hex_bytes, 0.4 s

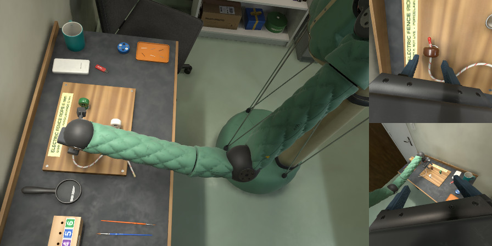R 162 536 909, -60 51 -62, -72 0 70, 110. L -226 1046 456, -24 94 25, 95 28 -16, 57. Camera 1108, 12 87 47, 99 -14 0

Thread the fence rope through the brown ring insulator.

80080080080080080000095B7CB88B8D05897017AD
